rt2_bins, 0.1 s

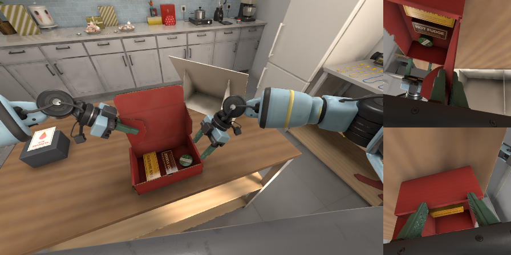R 462 -75 89, -13 55 -83, -97 -23 0, 70. L 509 154 171, 13 -73 -67, 97 22 -4, 8. Base. Head -7 46. Camera 145 -9 535, 69 -8 -72, -11 -99 0

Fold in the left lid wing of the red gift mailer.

0 128 128 128 128 128 128 93 128 129 128 128 128 128 243 128 128 128 128 128
